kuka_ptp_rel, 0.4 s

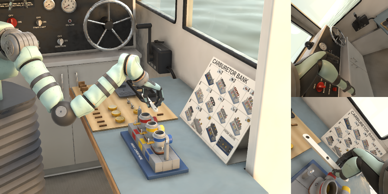R joints -4 44 46 105 74 -108 41, 321 -627 147, 1 0 -100, 84 -54 1, 12, tips 13 26 104, 17 50 105, 3 50 105. L joints 59 99 -27 112 118 -94 64, 440 369 383, 0 0 -100, -100 0 0, 81, tips 13 10 103, 18 -89 104, 3 -89 105. Torso joints 315. Base. Camera -817 -1516 786, 72 58 -39, 63 -78 0

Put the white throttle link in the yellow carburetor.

R: PTP_REL {A1 -8.51, A2 -0.43, A3 13.10, A4 -2.22, A5 8.13, A6 -0.29, A7 -10.20}
R: GRIP(0.0)
R: SET_thumb({thumb_x -1.1, thumb_y -0.7, thumb_z -0.1})
L: PTP_REL {A1 0.07, A2 -0.05, A3 -0.02, A4 -0.05, A5 0.01, A6 -0.08, A7 0.02}
